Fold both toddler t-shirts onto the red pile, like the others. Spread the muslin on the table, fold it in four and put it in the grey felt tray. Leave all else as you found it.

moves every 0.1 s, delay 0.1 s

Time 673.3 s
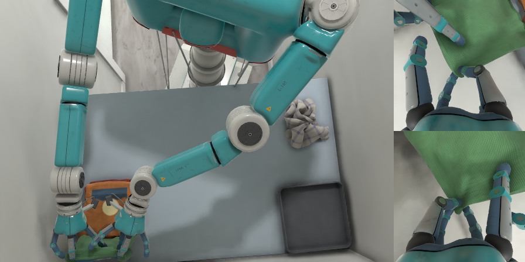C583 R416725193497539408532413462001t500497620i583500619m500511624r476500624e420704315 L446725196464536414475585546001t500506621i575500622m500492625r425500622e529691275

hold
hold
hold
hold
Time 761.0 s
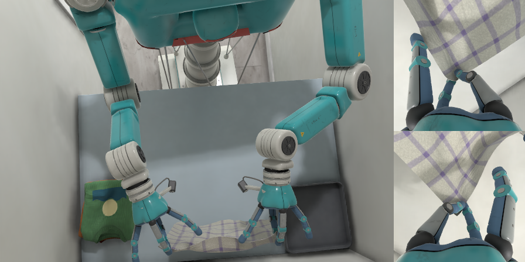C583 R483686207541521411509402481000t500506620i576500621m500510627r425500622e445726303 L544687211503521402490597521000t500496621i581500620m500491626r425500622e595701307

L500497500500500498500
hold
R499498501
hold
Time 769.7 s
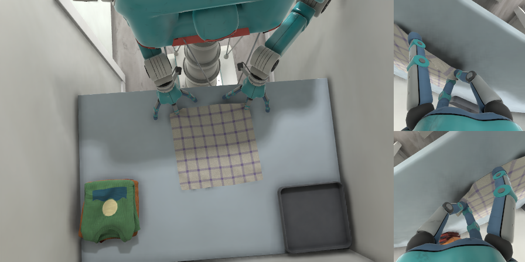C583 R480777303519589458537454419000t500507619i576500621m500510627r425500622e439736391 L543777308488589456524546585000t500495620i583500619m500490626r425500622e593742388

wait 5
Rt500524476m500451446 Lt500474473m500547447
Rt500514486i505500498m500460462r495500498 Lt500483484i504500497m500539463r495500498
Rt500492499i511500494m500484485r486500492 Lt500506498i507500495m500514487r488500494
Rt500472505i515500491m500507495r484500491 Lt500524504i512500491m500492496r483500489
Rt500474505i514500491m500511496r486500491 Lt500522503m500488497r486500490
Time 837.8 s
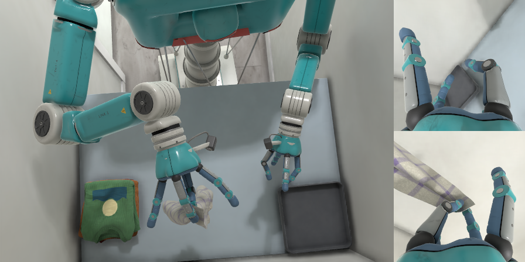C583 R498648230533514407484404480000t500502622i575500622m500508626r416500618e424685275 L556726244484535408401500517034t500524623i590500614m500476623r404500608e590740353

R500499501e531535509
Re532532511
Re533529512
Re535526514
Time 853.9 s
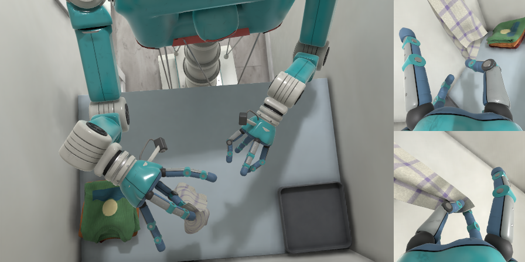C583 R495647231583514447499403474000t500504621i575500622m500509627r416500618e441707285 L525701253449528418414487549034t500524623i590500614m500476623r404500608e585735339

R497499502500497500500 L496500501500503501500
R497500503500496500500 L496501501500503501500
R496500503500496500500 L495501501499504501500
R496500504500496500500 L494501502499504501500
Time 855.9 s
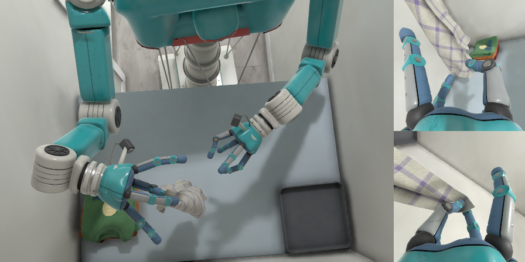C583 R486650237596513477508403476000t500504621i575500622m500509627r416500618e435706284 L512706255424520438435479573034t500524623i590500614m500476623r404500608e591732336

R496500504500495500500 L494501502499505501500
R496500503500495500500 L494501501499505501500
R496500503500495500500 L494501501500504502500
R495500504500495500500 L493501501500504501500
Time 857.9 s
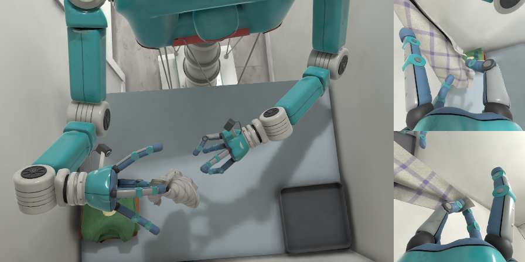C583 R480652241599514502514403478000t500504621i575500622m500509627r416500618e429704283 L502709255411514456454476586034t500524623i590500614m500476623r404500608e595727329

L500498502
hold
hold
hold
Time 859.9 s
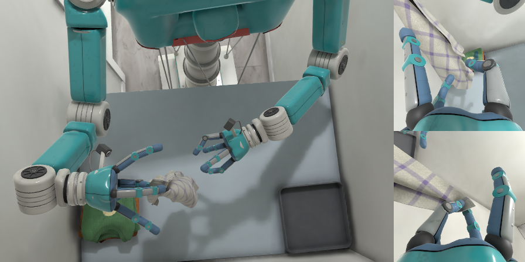C583 R480653241599514502514403478000t500504621i575500622m500509627r416500618e429704283 L502709256411514456454476586034t500524623i590500614m500476623r404500608e595727330

hold
hold
hold
hold
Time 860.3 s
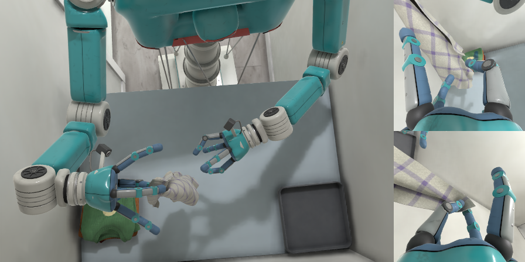C583 R480653241599514502514403478000t500504621i575500622m500509627r416500618e429704283 L502709256411514456454476586034t500524623i590500614m500476623r404500608e595727330

hold
hold
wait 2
Le514489492
Le528476483
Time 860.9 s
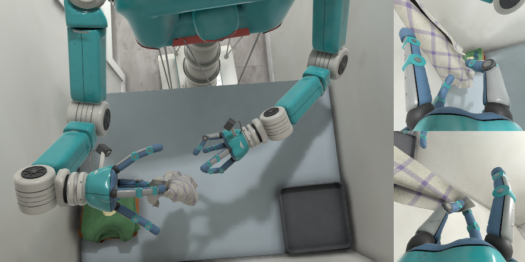C583 R480653241599514502514403478000t500504621i575500622m500509627r416500618e429704283 L502709256411514456454476586034t500524623i590500614m500476623r404500608e597725328

Le531468480
L501499501e527466480
Le523465481
L500499501500500501500
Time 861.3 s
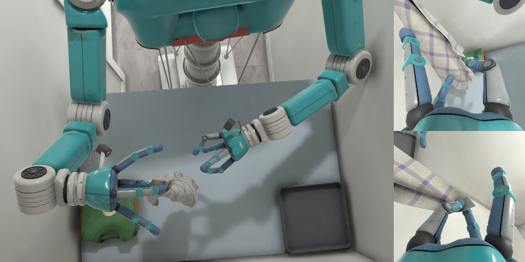C583 R480652241599513502513403478000t500504621i575500622m500509627r416500618e429704283 L501709256411514456454476586034t500524623i590500614m500476623r404500608e605717323

hold
hold
hold
hold
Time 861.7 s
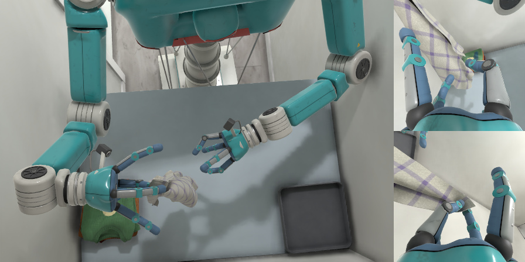C583 R480653241599514502514403478000t500504621i575500622m500509627r416500618e429704283 L501709256411513457455476586034t500524623i590500614m500476623r404500608e604717323

hold
R500498501
hold
hold
hold
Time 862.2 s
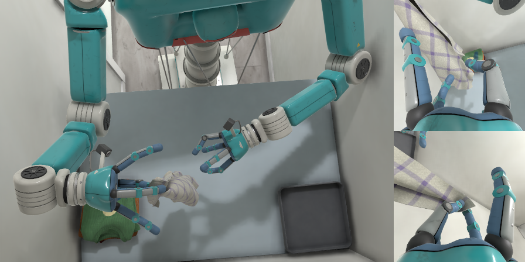C583 R480652241599514502514403478000t500504621i575500622m500509627r416500618e429704283 L501709256411513457455476586034t500524623i590500614m500476623r404500608e604717323

L498498501499499500500t500495500i506500495m500506500
L497499501499498499500
L494500502498496499500i506500495
L492501502496495499500t500497499i503500497m500506498
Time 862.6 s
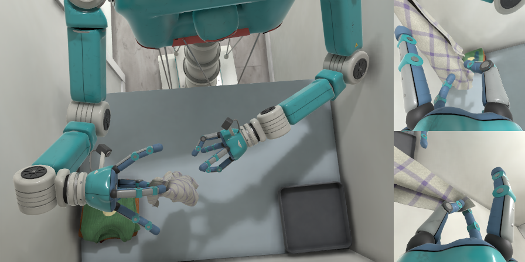C583 R480652241599514502514403478000t500504621i575500622m500509627r416500618e429704283 L500709256412513454452477585025t500519623i595500610m500481624r404500608e602720324

L491501502496494499500t500491496i499500501m500514493r502500502
L490501502496493499500t500499500i501500499m500501500r499500500
L490501502495493499500m500497501
L490500501495493498500m500493503
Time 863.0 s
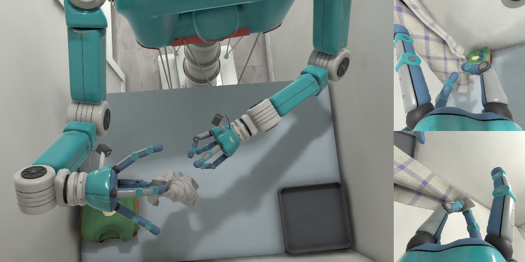C583 R480652241599514502514403478000t500504621i575500622m500509627r416500618e429704283 L496710256417511445444484581016t500516622i595500609m500486622r404500608e592728330

L490500501495493498500t500502501
L490501501495493499500
L490502502495493499500
L490501502495493499500e477510514
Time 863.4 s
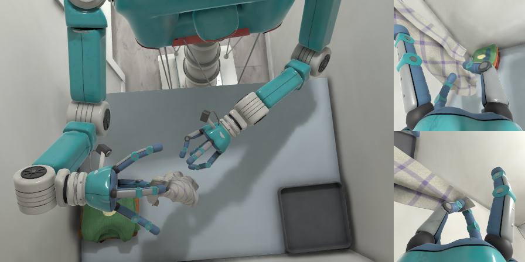C583 R480652241599514502514403478000t500504621i575500622m500509627r416500618e429704283 L493711256423509437436490576022t500518623i595500610m500483623r403500608e584732335

L491500501496494499500
L492500501496494499500
L494500501497495499500
L495500502498497499500
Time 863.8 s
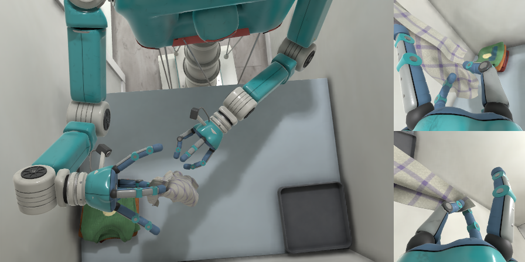C583 R480652241599514502514403478000t500504621i575500622m500509627r416500618e429704283 L489712256430506429429495570022t500518623i595500610m500482623r403500608e575736340

hold
hold
hold
Le505498496
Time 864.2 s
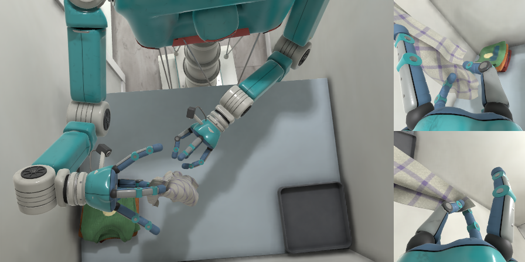C583 R480652241599514502514403478000t500504621i575500622m500509627r416500618e429704283 L488712256431506428428497569022t500518623i595500610m500482623r403500608e572737342

Le513495490
Le517493485
Le518492484
Le518490484
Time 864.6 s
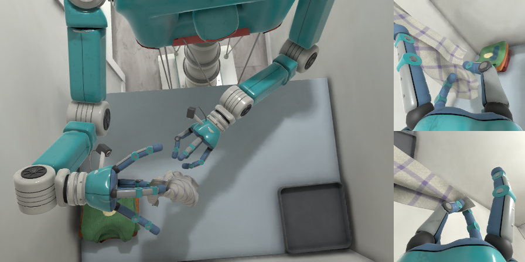C583 R480652241599514502514403478000t500504621i575500622m500509627r416500618e429704283 L488712256431506428428497569022t500518623i595500610m500482623r403500608e578734337

Le514490486
L499499500500499500500
L497499498499498500500
L495499497499497500500
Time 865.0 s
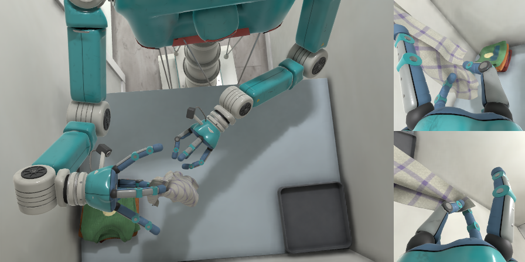C583 R480652241599514502514403478000t500504621i575500622m500509627r416500618e429704283 L488712255432505427427497568022t500518623i595500610m500482623r403500608e580732334

L493500496499496499500
L492499496498495499500
L492499495498495499500e482503505
L492499495498496500500e484501502
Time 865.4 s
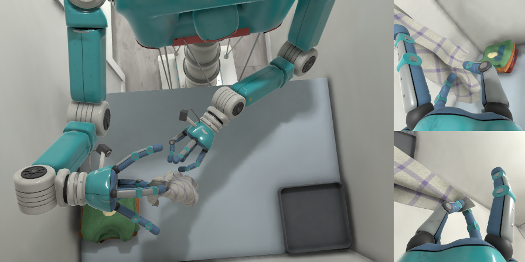C583 R480652241599514502514403478000t500504621i575500622m500509627r416500618e429704283 L485712253437504422422499563022t500518623i595500610m500482623r403500608e572734336

L492499494
L491499494500499500500
L491498495
L492498496
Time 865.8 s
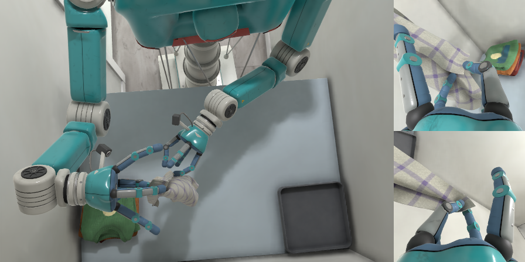C583 R480652241599514502514403478000t500504621i575500622m500509627r416500618e429704283 L482712250439504421421499561022t500518623i595500610m500482623r403500608e569733336

L494498496
L496499497
L497499499
hold
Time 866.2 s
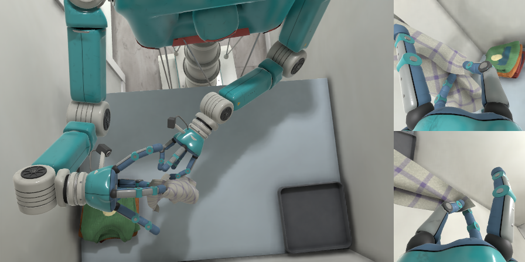C583 R480652241599514502514403478000t500504621i575500622m500509627r416500618e429704283 L479712248439504421421499561022t500518623i595500610m500482623r403500608e565732334

hold
hold
hold
hold
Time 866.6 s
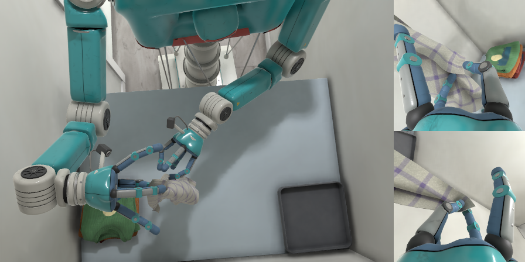C583 R480652241599514502514403478000t500504621i575500622m500509627r416500618e429704283 L479712248439504421421499561022t500518623i595500610m500482623r403500608e565732334

hold
hold
hold
hold
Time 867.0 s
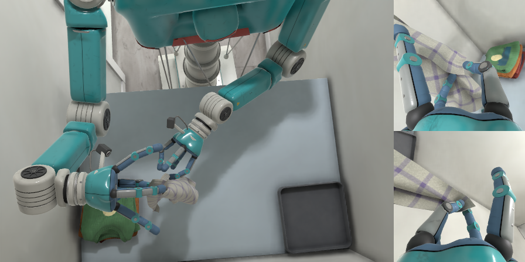C583 R480652241599514502514403478000t500504621i575500622m500509627r416500618e429704283 L479712248439504421421499561022t500518623i595500610m500482623r403500608e565732334

hold
L498500498t500495500m500504500
L497501495e500497495
L497501496m500504500e500497494
L499500497t500495500m500505500
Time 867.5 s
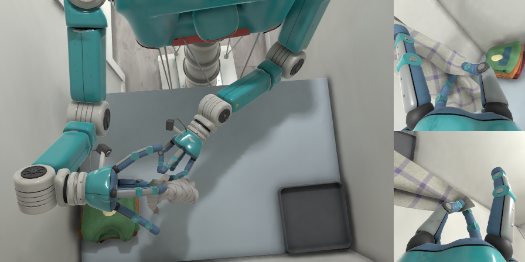C583 R480652241599514502514403478000t500504621i575500622m500509627r416500618e429704283 L478713247439504421421499561014t500513623i595500610m500486623r403500608e565731333

Lt500495500
Lm500505500
L499499501t500495500m500505500
Lt500495500m500505500
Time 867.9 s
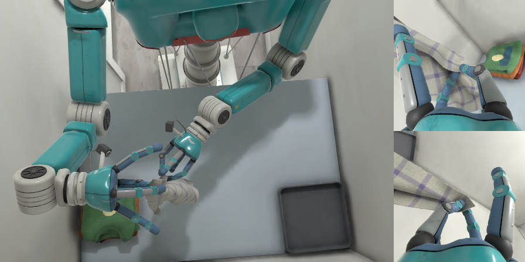C583 R480652241599514502514403478000t500504621i575500622m500509627r416500618e429704283 L478713246439504421421499561005t500508623i595500610m500490623r403500608e565731332

L500499501t500495500m500505500
Lt500495500m500505500
Lt500494499m500507501
Lt500493499m500509501
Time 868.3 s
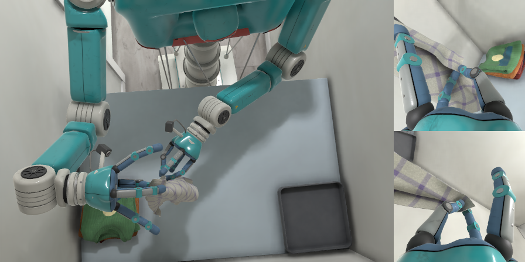C583 R480652241599514502514403478000t500504621i575500622m500509627r416500618e429704283 L478713246439504421421499561000t500505625i595500610m500492625r403500608e565731332

Lt500495498m500510499
Lt500483489i499500500m500528483r503500502
Lt500470476i498500502m500546461r505500504
Lt500462464i495500504m500553440r505500504
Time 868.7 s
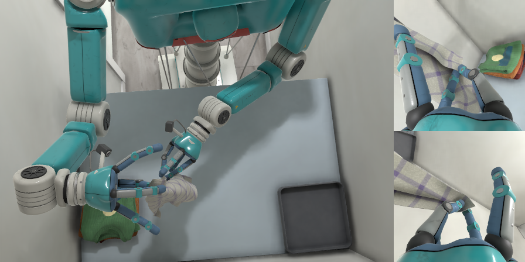C583 R480652241599514502514403478000t500504621i575500622m500509627r416500618e429704283 L478713246439504421421499561000t500504625i593500611m500493628r406500610e565731332

Li495500504m500552441r505500504
Lt500466467i494500504r505500504
Li495500504r505500504
Li495500503r506500504
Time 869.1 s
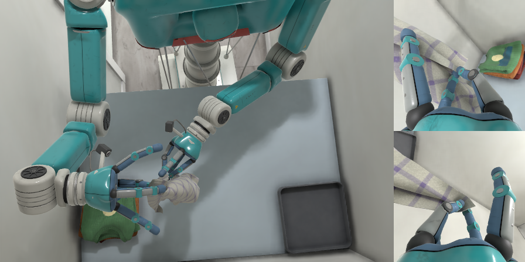C583 R480652241599514502514403478000t500504621i575500622m500509627r416500618e429704283 L478713246439504421421499561000t500501623i587500616m500493628r411500614e565731332

Li495500503r506500504
Li497500502r506500504
Li496500502r506500503
Lr506500503
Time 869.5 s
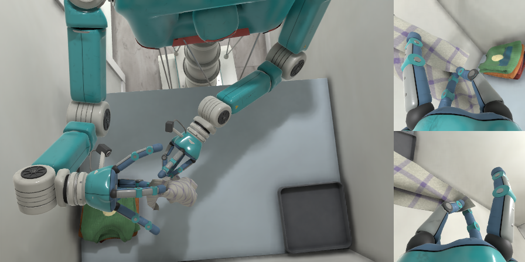C583 R480652241599514502514403478000t500504621i575500622m500509627r416500618e429704283 L478713246439504421421499561000t500500623i583500618m500493628r417500618e565731332

hold
Li497500501r505500502
Li497500501
Li497500502
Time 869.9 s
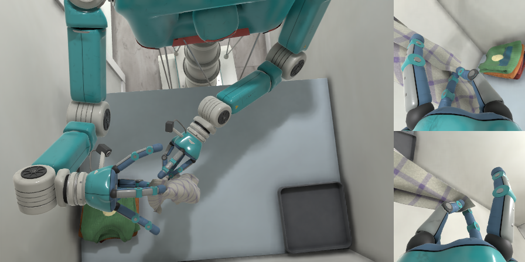C583 R480652241599514502514403478000t500504621i575500622m500509627r416500618e429704283 L478713246439504421421499561000t500500623i578500621m500494628r424500621e565731332

Li497500501
hold
Lt500468469
hold
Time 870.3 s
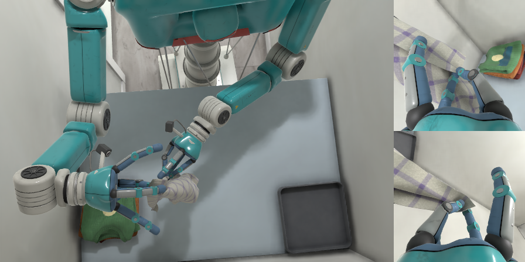C583 R480652241599514502514403478000t500504621i575500622m500509627r416500618e429704283 L478713246439504421421499561000t500500623i575500622m500493628r425500622e565731332

hold
hold
hold
hold
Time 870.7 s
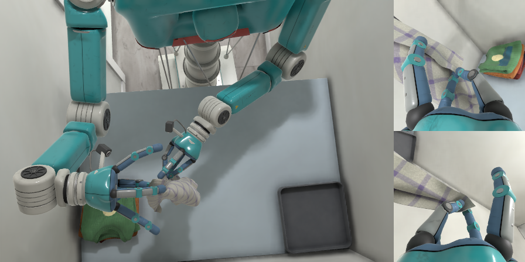C583 R480652241599514502514403478000t500504621i575500622m500509627r416500618e429704283 L478713246439504421421499561000t500499622i575500622m500493628r425500622e565731332

hold
hold
hold
hold
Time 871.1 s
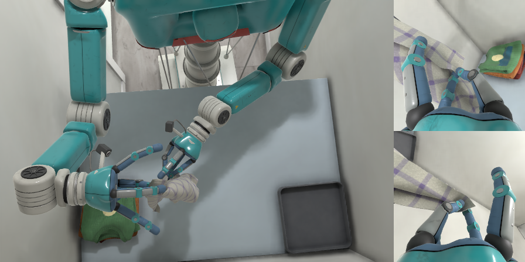C583 R480652241599514502514403478000t500504621i575500622m500509627r416500618e429704283 L478713246439504421421499561000t500499622i575500622m500493628r425500622e565731332

hold
hold
hold
hold
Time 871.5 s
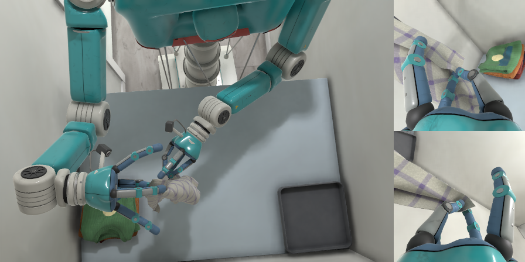C583 R480652241599514502514403478000t500504621i575500622m500509627r416500618e429704283 L478713246439504421421499561000t500499622i575500622m500493628r425500622e565731332

hold
hold
hold
hold
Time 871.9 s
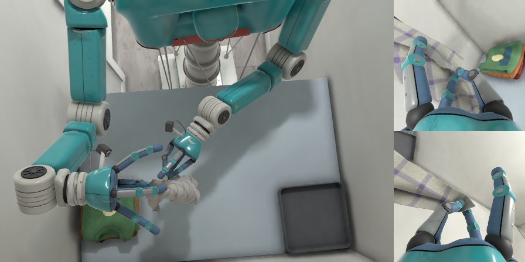C583 R480652241599514502514403478000t500504621i575500622m500509627r416500618e429704283 L478713246439504421421499561000t500499622i575500622m500493628r425500622e565731332

hold
hold
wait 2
L501498502499500500500
L503498503499500499500
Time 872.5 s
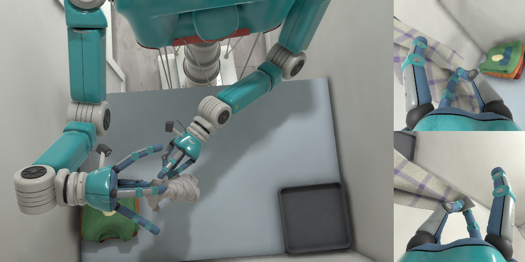C583 R480652241599514502514403478000t500504621i575500622m500509627r416500618e429704283 L478713246439503421421500561000t500499622i575500622m500493628r425500622e565731332

L505498504499499498500
L507497506499499498500
L508497507498499497500
L509497507498499497500
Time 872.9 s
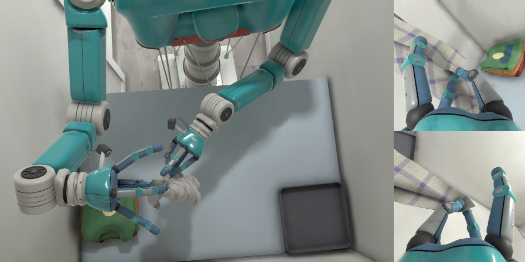C583 R480652241599514502514403478000t500504621i575500622m500509627r416500618e429704283 L481713248440504420420504560000t500499622i575500622m500493628r425500622e568732334

L509496507498499497500
L509496507498499497500
L508497507498499497500
L507497507
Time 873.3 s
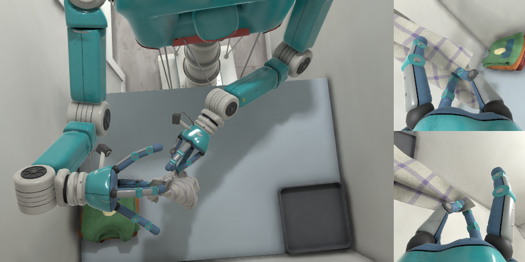C583 R480652241599514502514403478000t500504621i575500622m500509627r416500618e429704283 L485712251441504419420509559000t500499622i575500622m500493628r425500622e571733335

L505497505499500499500
L503498503499500499500
L502498502
hold
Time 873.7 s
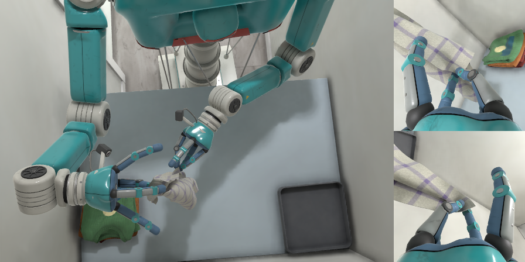C583 R480652241599514502514403478000t500504621i575500622m500509627r416500618e429704283 L487711252441504419420511559000t500499622i575500622m500493628r425500622e573734336

hold
hold
hold
hold
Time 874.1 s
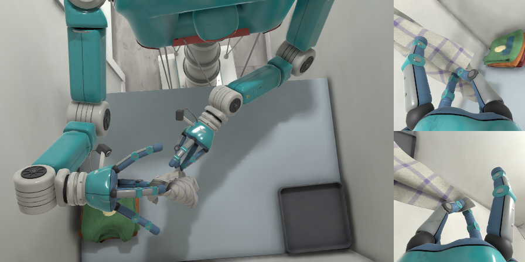C583 R480652241599514502514403478000t500504621i575500622m500509627r416500618e429704283 L487711252441504419420511559000t500499622i575500622m500493628r425500622e573734336

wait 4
R499499500500501500500 L503498499500499498500
R498500498499503501500 L507498497499498496500e508496494
R496501495499505501500 L512498495499498494500e512494491
R495502493499507501500 L515498493499498493500e514494490
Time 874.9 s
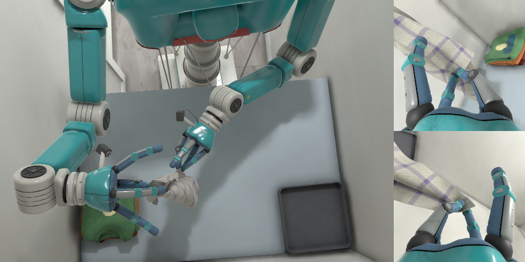C583 R480653240599514499514403478000t500504621i575500622m500509627r416500618e428704283 L489711251443506418419514557000t500499622i575500622m500493628r425500622e576732333

R494503491499508501500 L518497491499497491500
R494505490499509502500 L520496490498497490500
R495505490498509502500 L521496490498496490500
R495505491498509502500 L520496489498496490500
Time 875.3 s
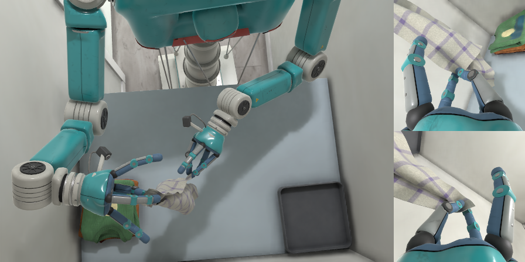C583 R477655236598516486513403478000t500504621i575500622m500509627r416500618e426706284 L497711247447512416420526554000t500499622i575500622m500493628r425500622e582729329

R495505491499509502500 L519495489498497490500
R495506490499509501500 L519495489498497490500
R496506490499509501500 L519494489498496490500e514487489
R497506491499509502500 L518494489498496490500e513487488
